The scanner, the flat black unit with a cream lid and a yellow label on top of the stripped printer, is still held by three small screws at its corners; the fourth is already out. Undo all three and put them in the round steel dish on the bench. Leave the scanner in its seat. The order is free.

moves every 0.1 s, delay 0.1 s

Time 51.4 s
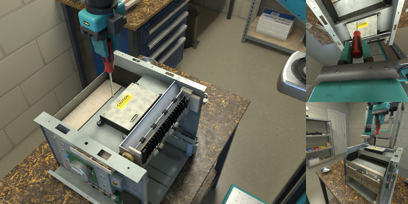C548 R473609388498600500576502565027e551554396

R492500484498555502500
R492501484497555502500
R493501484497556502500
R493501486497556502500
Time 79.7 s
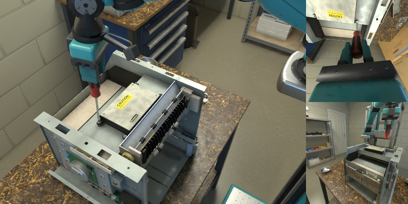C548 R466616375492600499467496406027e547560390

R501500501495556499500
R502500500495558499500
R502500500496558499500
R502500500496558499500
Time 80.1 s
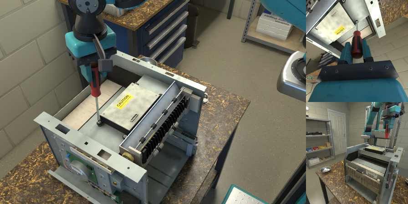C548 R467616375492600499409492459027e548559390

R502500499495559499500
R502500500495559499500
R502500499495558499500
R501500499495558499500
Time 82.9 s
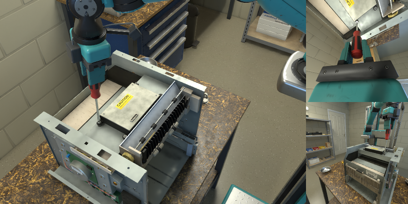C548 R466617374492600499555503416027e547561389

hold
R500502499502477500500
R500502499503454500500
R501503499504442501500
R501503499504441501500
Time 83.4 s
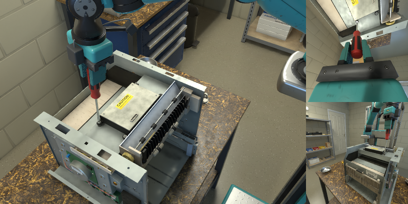C548 R466617374492600499584506445027e547561389

R501503498505441501500
R501503499504441500500
R502503500504441501500
R502503500504440501500
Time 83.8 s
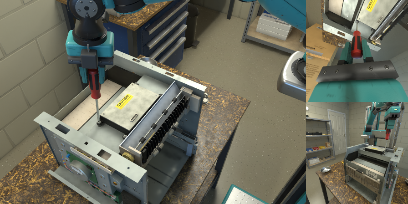C548 R467617374492600499596508526027e547560389

R501503500505441501500
R501503500505440500500
R501503501504439500500
R501503501504440500500
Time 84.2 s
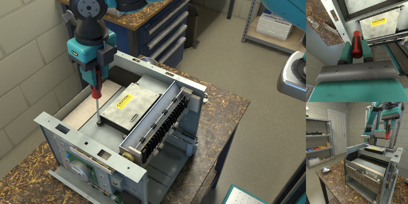C548 R468617374492600499544504589027e548559389

R500502501504440500500
R500503501505440501500
R500503501504440501500
R500503501504441501500
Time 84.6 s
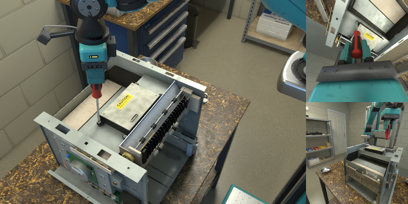C548 R468617375492600499462498593027e548559390

R499502501505440500500
R499502501505441500500
R499502501504441500500
R499502501504439500500
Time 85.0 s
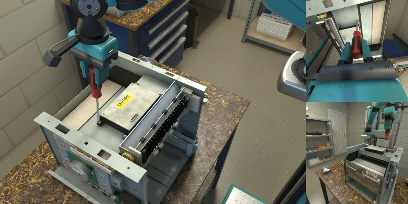C548 R467617375492600499406493534027e548559390

R498502500505440500500
R498502500505440501500
R499502500504441501500
R499502500504439501500
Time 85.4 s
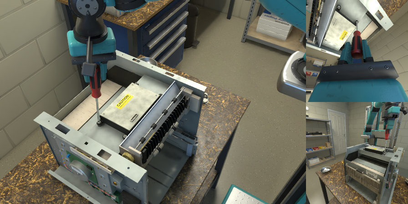C548 R467617375492600499413492451027e547560390

R498502499505441500500
R498502498505443500500
R499502499503463500500
hold
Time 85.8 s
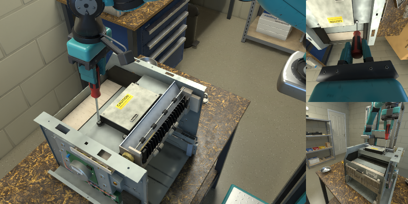C548 R466617375492600499474497403027e547561390

R500503500500497500500
hold
hold
R501498500500502500500
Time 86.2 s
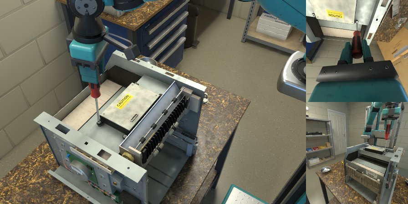C548 R466617375492600498479497402027e547561390

R502493500500507500500
R504490498499526499500
R505490496497545499500
R506492495496555498500
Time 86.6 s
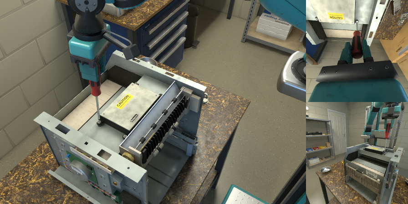C548 R467614375493600499456496410027e548559389

R507493495496558498500
R506494495496558498500
R507495495497558499500
R507496495497556499500
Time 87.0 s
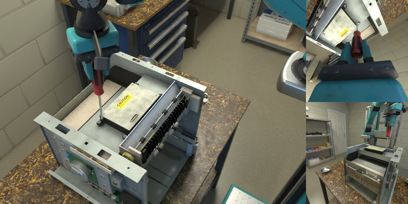C548 R470612373494600499404494471027e550557389

R507497494497557498500
R506497495497558498500
R506498494497557498500
R507498494498558499500
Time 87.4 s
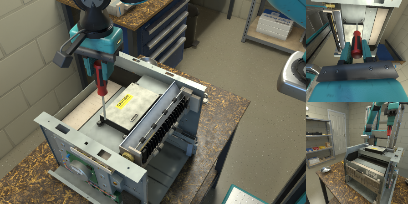C548 R472611370496600499414497550027e551556388

R507499495498557499500
R507498494498558499500
R506498494498557499500
R505499494498557499500
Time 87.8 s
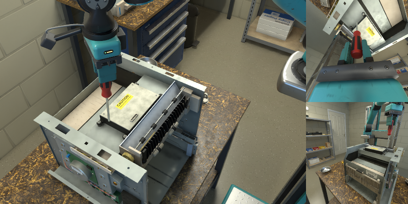C548 R475610368496600500477500597027e553554387

R505499494498558499500
R505499495498558499500
R506500494499558499500
R505501495499559499500
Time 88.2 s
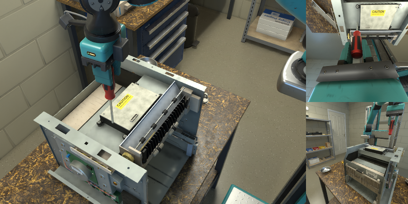C548 R477610366498600500556502583027e554553386

R505500495499557499500
R505500496499556499500
R505500495499557499500
R505500495499558500500
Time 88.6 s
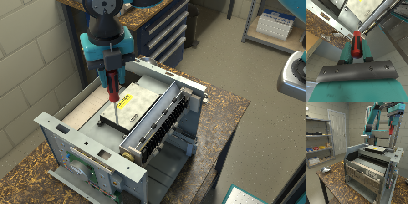C548 R480610364499600500599501515027e555552385

R505500496500557500500
R505499496500558499500
R504500496500555499500
R503499498500535500500
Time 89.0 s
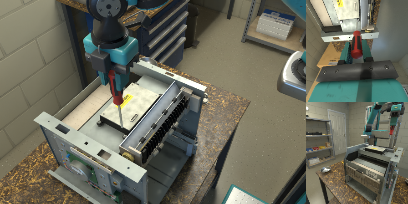C548 R482610362500600500578500438027e556551384

R502500499500514500500
hold
R500500500500500500500
hold
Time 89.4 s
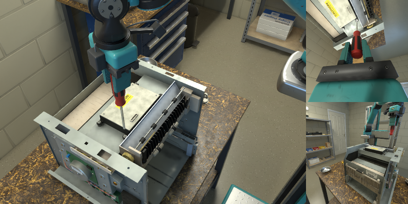C548 R482610362500600500563500423027e557551384

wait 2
R500506500
R499513500
R499515500
R500511500
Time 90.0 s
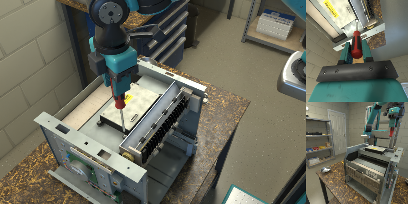C548 R482614362500600500563500423027e556552384

R501508500
R500506500
R500506500
R500505500
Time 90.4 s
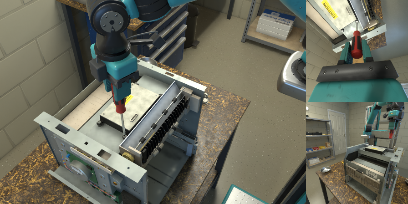C548 R482617362500600500563500423027e556552384

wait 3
R500500500
R500497500
R501496500
hold
R501500500
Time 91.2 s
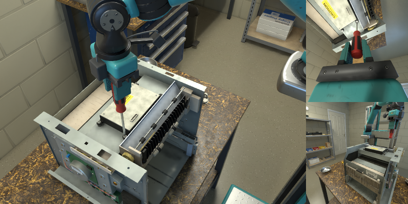C548 R482616362500600500563500423027e556552384

R500503500
R500505500
R500506500
hold
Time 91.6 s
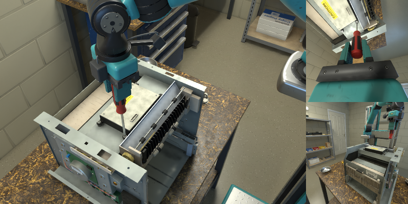C548 R482618362500600500563500423027e556552384

hold
R500502500
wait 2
R500505500
R500507500
R500510500
R500512500500499499500
R500512499500489499500
R500513499500478499500
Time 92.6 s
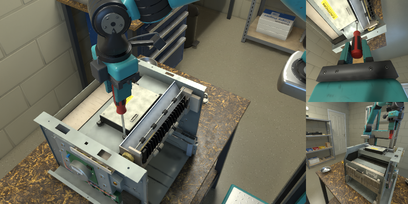C548 R482618362500600500567500426027e555552384

R501513499500470500500
R501512499500465499500
R501512499500458499500
R501512499500452499500
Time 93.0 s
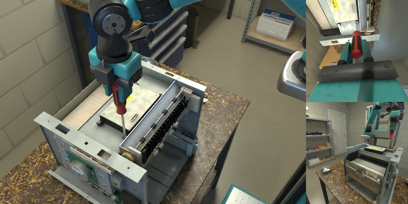C548 R482618361499600500594501465027e556552384

R501512500500447499500
R501512500500444499500
R501511500500442499500
R502509500500442499500
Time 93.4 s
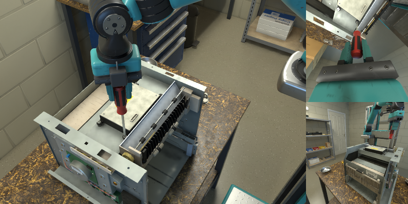C548 R483618361499600500592500539027e556551384

R502506500500443499500
R502503501500445500500
R501503502499443499500
R501503502500443499500
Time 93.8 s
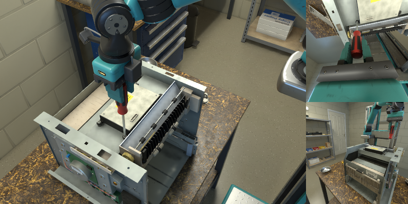C548 R484618361499600500536500593027e557551384

R500503501500445499500
R501503501500452500500
R500503501500470500500
hold
